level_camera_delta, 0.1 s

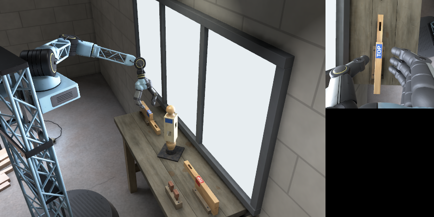R -132 1078 1764, 14 93 -34, -92 -1 -40, 58, tips 0 -42 176, 30 39 178, 0 39 178, -30 39 178. Camera 1221, -1 54 84, 100 2 0

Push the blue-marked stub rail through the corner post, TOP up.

R500502501500500500501t500500500i500500500m500500500r500500500
